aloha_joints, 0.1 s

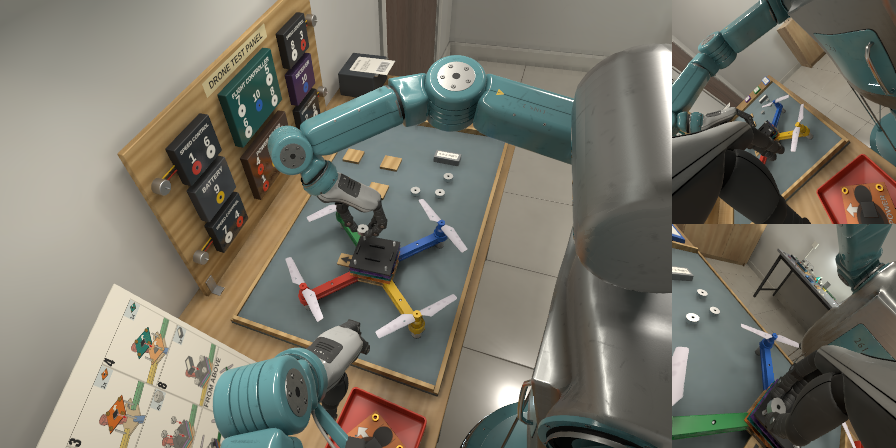R joints 115 8 -107 59 127 -113 -144, 523 -109 115, 1 0 -100, -97 -26 -1, 14, tips 15 32 124, 24 62 126, 6 61 125. L joints 128 71 -99 128 123 -64 -32, 395 194 182, 0 0 -100, -8 100 0, 96, tips 15 12 123, 21 -104 125, 4 -106 125. Torso joints 170. Base. Camera 234 378 778, 38 -54 -75, -88 -47 -11
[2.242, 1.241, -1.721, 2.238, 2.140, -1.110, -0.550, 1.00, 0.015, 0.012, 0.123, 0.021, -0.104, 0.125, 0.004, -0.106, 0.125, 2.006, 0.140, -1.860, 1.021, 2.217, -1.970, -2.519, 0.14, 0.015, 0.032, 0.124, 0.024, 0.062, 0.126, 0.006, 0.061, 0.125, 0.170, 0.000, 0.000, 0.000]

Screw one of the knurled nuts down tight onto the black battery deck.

[2.242, 1.241, -1.720, 2.239, 2.140, -1.110, -0.551, 1.00, 0.015, 0.012, 0.123, 0.021, -0.105, 0.124, 0.004, -0.105, 0.125, 1.992, 0.142, -1.864, 1.024, 2.209, -1.963, -2.511, 0.00, 0.016, 0.041, 0.121, 0.023, 0.056, 0.124, 0.006, 0.056, 0.123, 0.170, 0.000, 0.000, 0.000]
